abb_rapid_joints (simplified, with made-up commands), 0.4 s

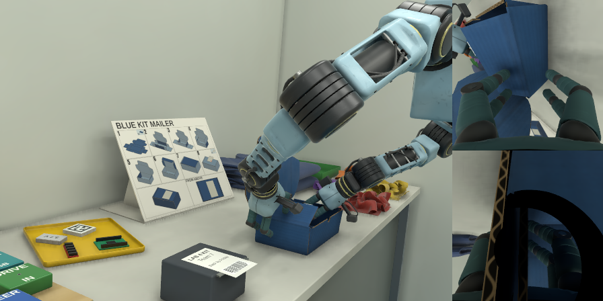R joints 21 32 -79 104 -22 -63 -8, 425 -59 35, 74 11 -66, -15 99 -1, 4, tips 19 -15 130, 19 4 130, -19 4 130, -19 -16 130. L joints 14 66 -55 109 95 -28 -78, 390 166 76, 27 -68 -69, 8 73 -68, 54, tips 19 35 131, 19 -35 131, -19 -35 131, -19 35 131. Torso joints 790. Base. Camera -199 1068 392, 63 -76 -15, -76 -64 6
T_ROB_R: MoveAbsJ [21.2,32.5,-79.0,104.2,-22.1,-62.8,-7.8], v10, fine, tool0;
T_ROB_R: g_MoveTo 3.5;
T_ROB_R: Set_thumb [18.6,-15.4,129.9];
T_ROB_R: Set_index [18.6,4.3,129.5];
T_ROB_R: Set_middle [-18.6,3.6,129.6];
T_ROB_R: Set_ring [-18.6,-16.2,129.9];
T_ROB_L: MoveAbsJ [13.9,66.0,-54.9,108.7,94.8,-27.7,-78.4], v10, fine, tool0;
T_ROB_L: g_MoveTo 54.1;
T_ROB_L: Set_thumb [18.7,35.3,131.3];
T_ROB_L: Set_index [18.6,-35.0,130.9];
T_ROB_L: Set_middle [-18.6,-35.0,130.7];
T_ROB_L: Set_ring [-18.6,34.7,131.4];
Set_torso [790.3];
Set_base [0.0,0.0,0.0];

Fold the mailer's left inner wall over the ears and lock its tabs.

T_ROB_R: MoveAbsJ [20.6,32.2,-79.3,102.7,-24.8,-61.5,-5.8], v20, fine, tool0;
T_ROB_R: g_MoveTo 0.0;
T_ROB_R: Set_thumb [18.7,-0.5,123.3];
T_ROB_R: Set_index [18.6,-15.7,117.1];
T_ROB_R: Set_middle [-18.6,-16.6,116.4];
T_ROB_R: Set_ring [-18.6,6.6,119.3];
T_ROB_L: MoveAbsJ [18.8,60.5,-60.4,116.6,46.6,-37.3,-34.0], v80, fine, tool0;
T_ROB_L: g_MoveTo 54.4;
T_ROB_L: Set_thumb [18.7,35.8,131.1];
T_ROB_L: Set_index [18.6,-35.0,130.5];
T_ROB_L: Set_middle [-18.6,-35.2,130.8];
